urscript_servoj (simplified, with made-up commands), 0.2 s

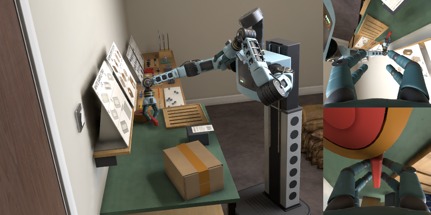R joints 64 55 -66 54 -81 79 -9, 560 -412 842, 10 36 -93, -99 -2 -12, 16, tips 19 -16 131, 19 17 130, -19 14 130, -19 -17 131. L joints 91 44 -35 130 114 -85 -68, 294 31 1246, 20 -72 -67, 96 27 0, 44, tips 19 30 131, 19 -31 131, -19 -30 131, -19 30 131. Torso joints 672. Base. Camera 1200 1636 1756, -31 -88 -37, -92 37 -11
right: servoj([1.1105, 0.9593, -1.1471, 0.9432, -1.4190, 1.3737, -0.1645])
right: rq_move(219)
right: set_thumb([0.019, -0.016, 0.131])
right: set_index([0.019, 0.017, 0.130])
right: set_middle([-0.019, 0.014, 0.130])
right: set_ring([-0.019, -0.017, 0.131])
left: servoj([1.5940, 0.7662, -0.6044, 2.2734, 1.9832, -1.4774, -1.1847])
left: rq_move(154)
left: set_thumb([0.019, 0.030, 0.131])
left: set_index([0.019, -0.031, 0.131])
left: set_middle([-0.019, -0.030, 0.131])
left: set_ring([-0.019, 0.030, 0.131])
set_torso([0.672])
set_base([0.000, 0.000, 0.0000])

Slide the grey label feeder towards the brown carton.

right: servoj([1.1021, 0.9594, -1.1517, 0.9501, -1.4292, 1.3552, -0.1604])
right: rq_move(253)
right: set_thumb([0.019, 0.003, 0.122])
right: set_index([0.019, -0.013, 0.114])
right: set_middle([-0.019, -0.013, 0.115])
right: set_ring([-0.019, 0.015, 0.112])
left: servoj([1.5928, 0.7676, -0.6034, 2.2744, 1.9838, -1.4770, -1.1854])
left: rq_move(155)
left: set_index([0.019, -0.030, 0.131])
